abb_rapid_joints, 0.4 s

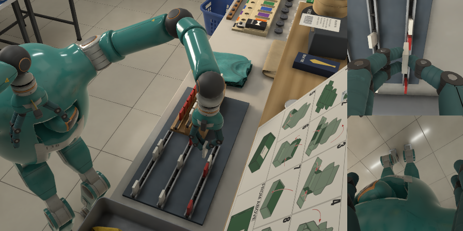R joints 143 65 -60 131 137 -96 -156, 256 -96 248, 0 -1 -100, -15 -99 1, 126, tips 0 -75 145, 12 74 147, -12 74 147. L joints 141 68 -108 81 -62 85 58, 577 249 155, 1 1 -100, 93 37 1, 3, tips 0 10 145, 12 -9 146, -12 -9 146. Torso joints 388. Camera 992 -318 963, -50 51 -70, 72 70 0
T_ROB_R: MoveAbsJ [142.7,64.6,-60.2,130.6,136.5,-96.0,-156.5], vmax, fine, tool0;
T_ROB_R: g_MoveTo 126.1;
T_ROB_R: Set_thumb [0.0,-75.3,145.2];
T_ROB_R: Set_index [11.5,74.0,146.9];
T_ROB_R: Set_middle [-11.5,74.2,147.0];
T_ROB_L: MoveAbsJ [140.7,67.7,-108.5,81.3,-62.4,84.9,58.0], vmax, fine, tool0;
T_ROB_L: g_MoveTo 2.6;
T_ROB_L: Set_thumb [0.0,10.3,144.8];
T_ROB_L: Set_index [11.5,-9.3,146.4];
T_ROB_L: Set_middle [-11.5,-9.5,146.4];
Set_torso [388.4];

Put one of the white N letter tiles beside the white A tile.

T_ROB_R: Set_thumb [0.0,-75.2,145.2];
T_ROB_R: Set_index [11.5,73.9,146.9];
T_ROB_R: Set_middle [-11.5,74.1,147.0];
T_ROB_L: MoveAbsJ [145.3,83.0,-108.1,90.6,-64.5,91.9,54.4], vmax, fine, tool0;
T_ROB_L: g_MoveTo 0.0;
T_ROB_L: Set_thumb [0.0,-4.3,137.6];
T_ROB_L: Set_index [11.5,2.6,141.5];
T_ROB_L: Set_middle [-11.5,2.1,140.8];
